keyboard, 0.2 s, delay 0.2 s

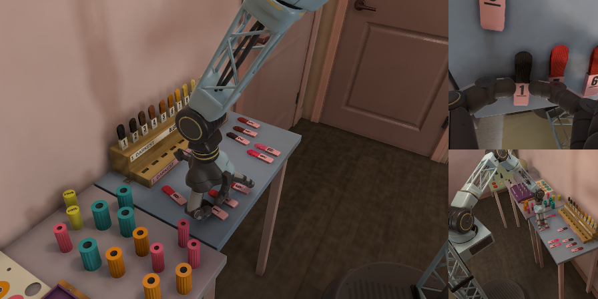R 4 653 620, 12 99 4, 63 -11 77, 15, tips 0 -22 158, 30 119 162, 0 17 160, -30 119 162. Camera 1464, 3 60 80, 100 -5 0

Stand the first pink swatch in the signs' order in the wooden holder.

> a2 r8 w1 i3 q1 j5 x15 index 0 -2 1 middle 0 -1 0 ring 0 -5 3
